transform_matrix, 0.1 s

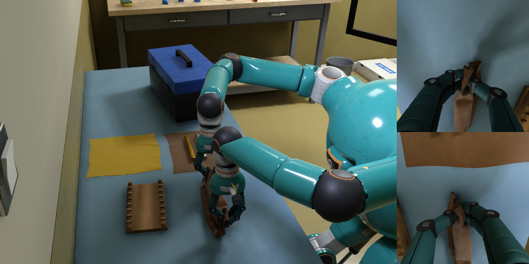R 512 -89 46, -3 0 -100, -100 0 3, 0, tips 0 -11 145, 12 1 147, -12 2 146. L 512 103 47, -3 0 -100, 100 0 -3, 0, tips 0 10 146, 12 -4 147, -12 -4 147. Base. Camera 736 892 788, -16 -85 -51, -98 19 0
right matrix: 0.003 -0.999 -0.034 0.512 -1.000 -0.003 -0.003 -0.089 0.002 0.034 -0.999 0.046; gripper: 0.000; thumb: 0.000 -0.011 0.145; index: 0.012 0.001 0.147; middle: -0.012 0.002 0.146
left matrix: -0.005 0.999 -0.032 0.512 1.000 0.005 0.001 0.103 0.002 -0.032 -1.000 0.047; gripper: 0.000; thumb: 0.000 0.010 0.146; index: 0.012 -0.004 0.147; middle: -0.012 -0.004 0.147
base: 0.000 0.000 0.000

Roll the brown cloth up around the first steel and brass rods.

right matrix: 0.003 -0.999 -0.051 0.519 -1.000 -0.003 -0.003 -0.089 0.002 0.051 -0.999 0.043; thumb: 0.000 0.021 0.125; index: 0.012 -0.025 0.131; middle: -0.012 -0.022 0.131
left matrix: -0.005 0.999 -0.049 0.519 1.000 0.005 0.001 0.103 0.002 -0.049 -0.999 0.044; thumb: 0.000 -0.024 0.124; index: 0.012 0.023 0.131; middle: -0.012 0.023 0.131
